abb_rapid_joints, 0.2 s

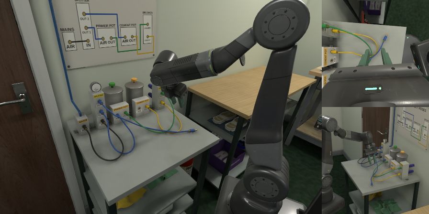R joints 5 19 94 -26 74 110, 444 -186 1009, -11 -42 -90, -96 27 -1, 34. Torso joints 367. Camera 180 517 1398, 39 -78 -48, -89 -46 4
MoveAbsJ [4.7,18.8,94.2,-26.4,73.6,110.1], vmax, fine, tool0;
g_MoveTo 33.9;
Set_torso [367.2];

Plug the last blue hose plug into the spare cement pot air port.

MoveAbsJ [8.6,19.4,96.9,-25.5,73.3,116.1], vmax, fine, tool0;
